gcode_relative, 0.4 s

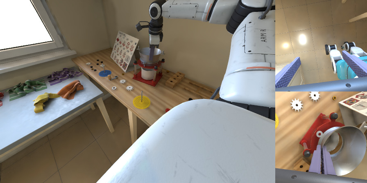R 490 -557 209, 22 -23 -95, 64 -70 32, 4. L 257 270 308, 0 0 -100, 0 -100 0, 128. Base. Head -46 43. Camera 128 -60 466, 51 -52 -68, -72 -70 0

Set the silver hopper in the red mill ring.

T1 G91 G1 X-0.2 Y-0.4 Z-9.5 A0.0 B0.0 C0.0 S0.0
